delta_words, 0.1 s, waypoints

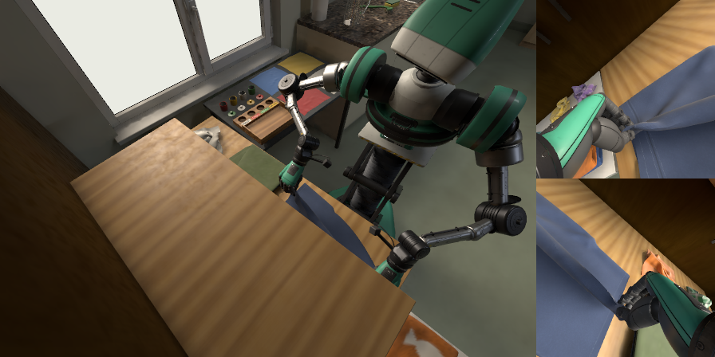R 53 854 542, 1 100 0, -69 0 -73, 0, tips 17 36 124, 22 50 126, 5 46 125, -13 47 121, -28 49 109. L 287 879 179, -1 100 0, 68 1 73, 0, tips 15 -33 124, 21 -50 125, 4 -47 125, -12 -47 122, -28 -49 110. Base. Camera 949, -5 81 58, 100 6 0

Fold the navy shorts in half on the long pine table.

R right 1 down 5 away 3 tipaway 0t504542475i496474486m501488493r500501501l500500500 L right 1 down 1 near 1 tipaway 0 open 1t506455475i496527485m502513493r500499500l500499500 B499500500
